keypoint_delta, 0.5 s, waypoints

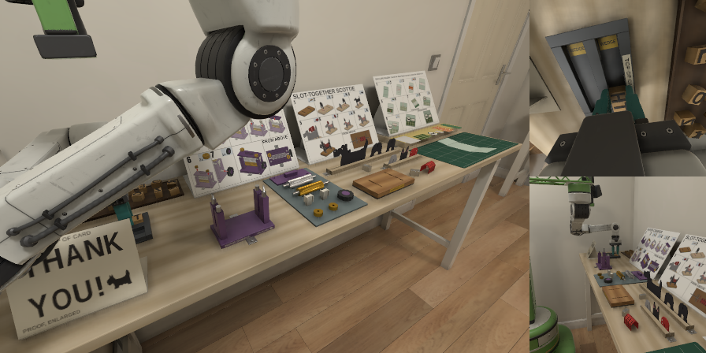R -389 380 513, -1 100 0, -48 0 88, 29. Base. Camera 414, -2 46 89, 100 4 0

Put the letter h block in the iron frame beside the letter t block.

R499500499509501489494500515 B500500500
